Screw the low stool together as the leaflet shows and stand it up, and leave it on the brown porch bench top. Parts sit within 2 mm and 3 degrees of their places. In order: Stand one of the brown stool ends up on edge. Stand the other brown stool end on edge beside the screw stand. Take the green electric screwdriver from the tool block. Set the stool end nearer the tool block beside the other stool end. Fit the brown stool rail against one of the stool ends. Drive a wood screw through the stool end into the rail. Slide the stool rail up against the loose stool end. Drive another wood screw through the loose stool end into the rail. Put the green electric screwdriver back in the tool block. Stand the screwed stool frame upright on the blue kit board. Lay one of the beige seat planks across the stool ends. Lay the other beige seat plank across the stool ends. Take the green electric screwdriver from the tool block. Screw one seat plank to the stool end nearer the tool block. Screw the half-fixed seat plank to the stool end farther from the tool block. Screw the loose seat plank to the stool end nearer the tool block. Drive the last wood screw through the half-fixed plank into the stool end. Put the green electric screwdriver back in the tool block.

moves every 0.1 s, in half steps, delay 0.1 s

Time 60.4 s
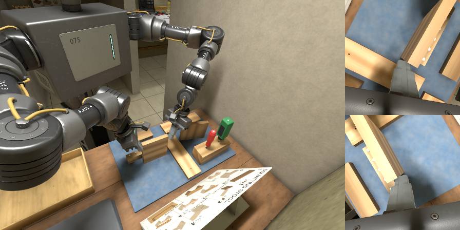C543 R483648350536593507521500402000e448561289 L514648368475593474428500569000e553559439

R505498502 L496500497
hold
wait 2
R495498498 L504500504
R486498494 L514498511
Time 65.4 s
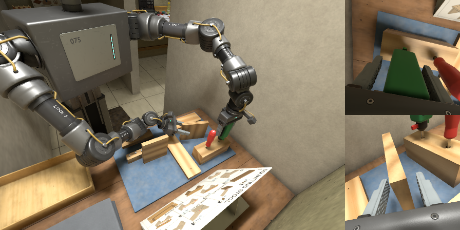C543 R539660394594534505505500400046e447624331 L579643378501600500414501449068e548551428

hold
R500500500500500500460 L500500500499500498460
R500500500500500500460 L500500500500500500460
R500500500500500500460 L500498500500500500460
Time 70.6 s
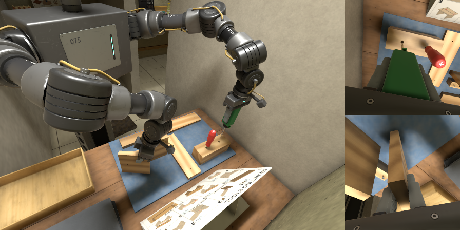C543 R482650340466594501499501400017e465550309 L578621378501600500414501449042e547536430

hold
R498504501
R499512503
R499514503
R498510501
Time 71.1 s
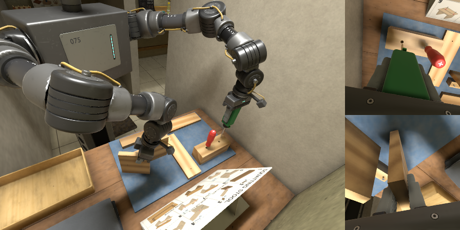C543 R481652341465594501499501400017e465552309 L578621378501600500414501449042e547536430

R498504501
R498502501499500498516
hold
hold
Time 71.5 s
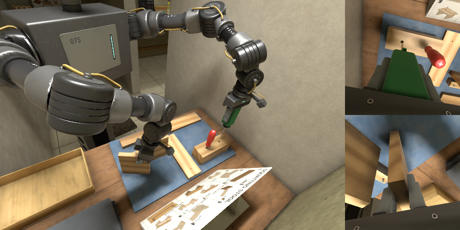C543 R481653341466594500499500400027e465552309 L578621378501600500414501449042e547536430

hold
hold
hold
R500496500 L498492501
R498484501e502484504 L498482501e498478501
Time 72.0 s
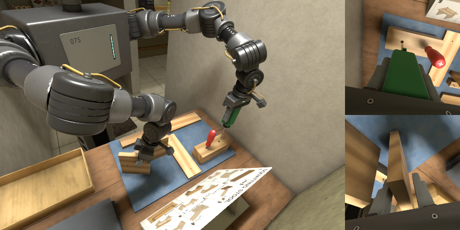C543 R481653341466594501499500400033e465552309 L578621378501600500414501449042e547536430

R498468501e502466504 L498466501e500462500
R498452501e502452504 L498450501e500450500
R498444501e501448502 L498440501e498446501
R498442501e500446500 L500440500e497446499
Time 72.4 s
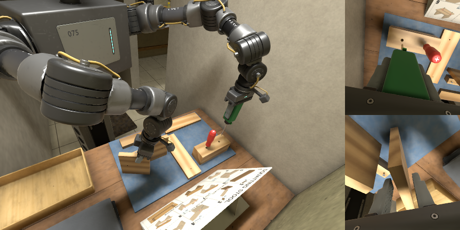C543 R481644341466594500499500400033e465543309 L578612378501600500414500449042e547527430

R499446498e500450500 L500444500e497448499
R499452498e500454500 L500450500e500452500
R500454500e501454502 L498450501e500452500
R498456501e501456502 L498452501e500454500
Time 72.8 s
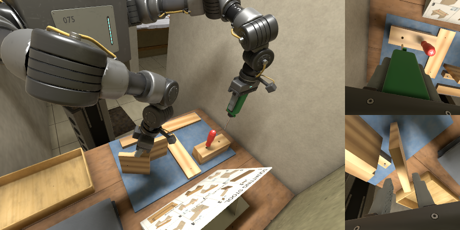C543 R481634341466594500499500400033e465533309 L578602378501600500414501449042e546517430

R498458501e501458502 L498454501e500456500
R498466501e504466503 L498464501e502462499
R498480501 L497480499e502476499
hold
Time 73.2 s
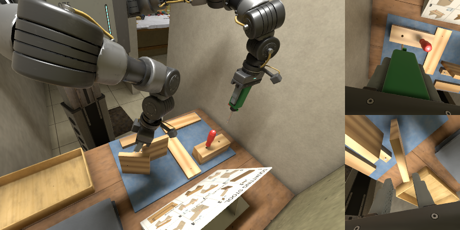C543 R481627341466594500499500400033e465526309 L578595378501600500414501449042e547509430

L500500500
hold
R500498500
hold
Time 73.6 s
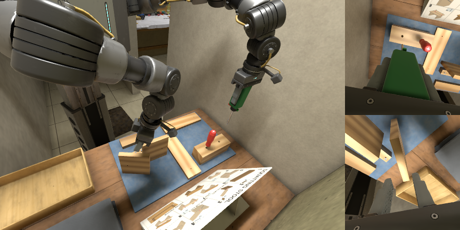C543 R481627341466594501499500400033e465526309 L578595378501600500414500449042e547510430

R498498501498506501540
R500500500492522502540
R500500500485542501540
R500500500476564501533
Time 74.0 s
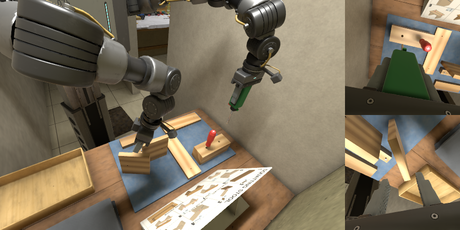C543 R482627341466594501484495401059e465527309 L578595378501600500414501449042e547510430

R497498499470580499500e498496501
R497498499467588501500
R498498501467588501500e502496499
R499498503467590501500e503496501
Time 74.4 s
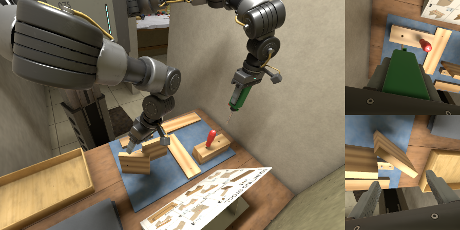C543 R481627341465594500433476430078e465527309 L578595378501600500414501449042e547510430

R498500501467590501500
R498502501467590501500e501500497
R499500498469584500500e500498500
R500498500475568499500
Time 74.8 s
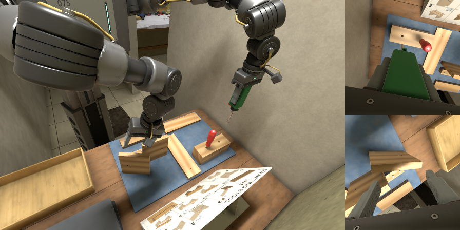C543 R481627341466594500407466488078e465527309 L578595378501600500414500449042e547510430

R496500504482550500500
R488500515490530498500
R479502529495520494500
R465506547495522491500e492508488
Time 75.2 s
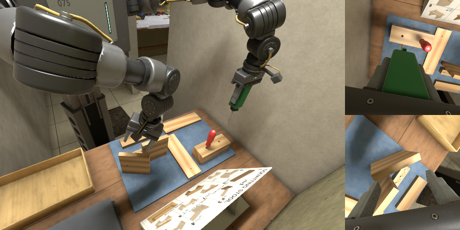C543 R479627343467595501407468516078e464529308 L578595378501600500414500449042e547510430

R457512562495526491500
R456520572495530489500
R464528574495534489500
R470538573494536488500
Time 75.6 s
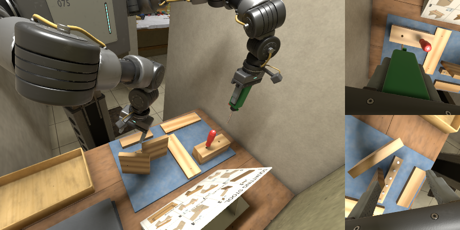C543 R471631357475597503410476537078e464535308 L578595378501600500414501449042e547510430

R479546569494534488500
R483554564494534488500
R488560560495534489500
R490566556495534489500
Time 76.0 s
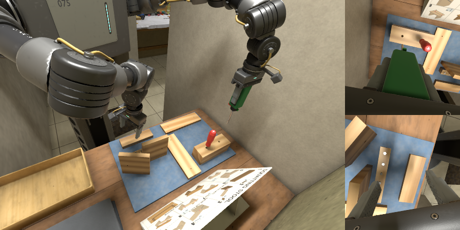C543 R468642370484599503420485558078e467547315 L578595378501600500414501449042e547510430

R492570551494536488500
R492570547494536488500
R491568540495534487500
R488564533494530488500
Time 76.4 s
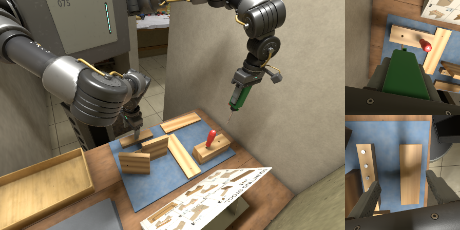C543 R466657380493600502436494577078e468562324 L578595378501600500414500449042e547510430

R488554524495526489500
R488540517495520491500
R492524511499514494500
R494510505
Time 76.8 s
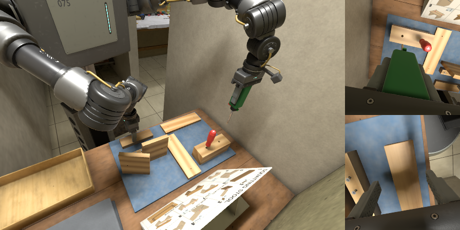C543 R464665384499600500448500586078e466570329 L578595378501600500414500449042e547510430

hold
R500500500
hold
hold
R498510501
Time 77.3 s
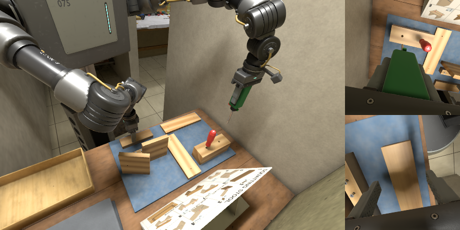C543 R464666384499600500449500586078e466571329 L578595378501600500414500449042e547510430

R498526501
R497540499
R497544499
R499542498e479536504
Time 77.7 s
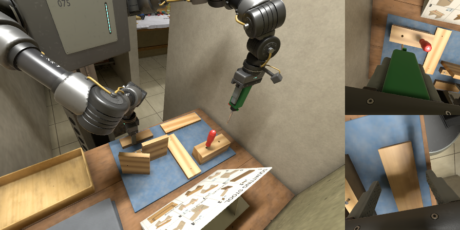C543 R464673384499600500449499586078e464576329 L578595378501600500414501449042e547510430

R498538501e473544500
R498526501499502498500e477536498
hold
hold
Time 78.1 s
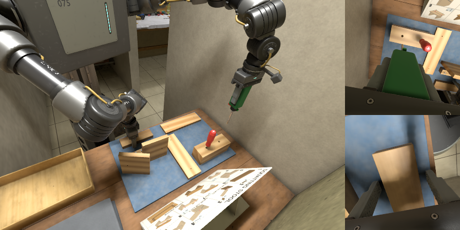C543 R464678384500600500450500586078e460582329 L578595378501600500414501449042e547510430

R500500500500500500460
R500500500500500500460
R500500500500500500460
R500498500500500500460
